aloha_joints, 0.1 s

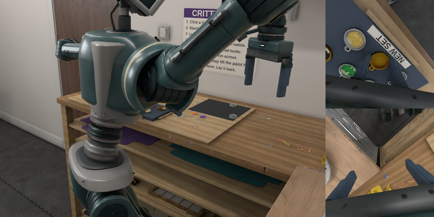R joints -10 129 34 122 -48 85 -135, 325 -261 302, 0 0 -100, 0 100 0, 110. L joints 98 117 -114 138 -105 81 -96, 207 414 43, 0 0 -100, -87 49 0, 40. Torso joints 412. Base. Camera -229 -824 500, 40 85 -34, 91 -42 2
[1.708, 2.043, -1.997, 2.413, -1.840, 1.417, -1.682, 0.36, -0.183, 2.246, 0.593, 2.128, -0.835, 1.481, -2.349, 1.00, 0.412, 0.000, 0.000, 0.000]

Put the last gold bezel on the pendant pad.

[1.706, 2.042, -2.000, 2.412, -1.843, 1.413, -1.682, 0.45, -0.183, 2.246, 0.593, 2.128, -0.835, 1.481, -2.349, 1.00, 0.412, 0.000, 0.000, 0.000]
